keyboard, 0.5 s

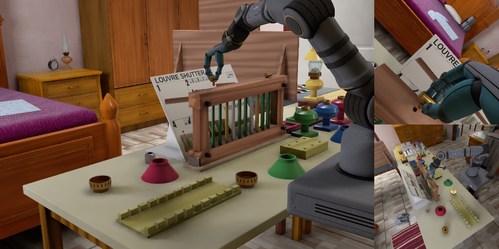R 78 194 1346, -7 99 8, -70 -10 70, 10, tips 13 28 105, 20 50 105, 5 50 105. Base. Camera 479, -1 25 97, 100 3 0

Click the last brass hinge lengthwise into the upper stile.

> d1 f1 w1 x10
